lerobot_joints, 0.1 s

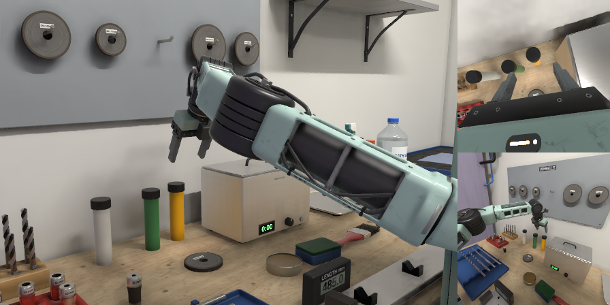R joints 63 66 -87 61 -96 -73 -33, 178 -856 1138, -3 -50 -86, -100 5 0, 75. Torso joints 692. Camera 769 -10 1311, -64 -75 -16, -76 65 0
{"j1.pos": 63.0, "j2.pos": 66.3, "j3.pos": -87.4, "j4.pos": 60.7, "j5.pos": -96.0, "j6.pos": -73.3, "j7.pos": -33.0, "grip.pos": 69, "t1.pos": 691.6}

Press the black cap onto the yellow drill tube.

{"done": true}
